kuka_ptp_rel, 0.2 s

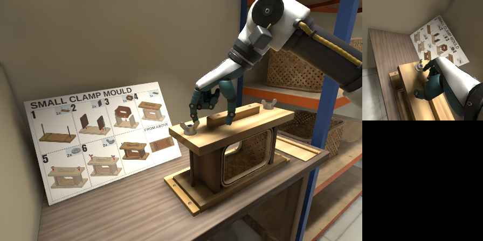R joints 28 8 97 15 -88 -9, 562 -253 219, 0 0 -100, 98 21 0, 40, tips 15 11 124, 14 88 125, 7 44 74, -10 41 66, -22 39 59. Torso joints 436. Base. Camera 415 145 379, 47 -81 -36, -87 -48 -6

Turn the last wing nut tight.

PTP_REL {A1 0.47, A2 -4.33, A3 -0.45, A4 -4.28, A5 -0.19, A6 -0.66}
GRIP(38.0)
SET_index({index_x -0.6, index_y -1.1, index_z -0.3})
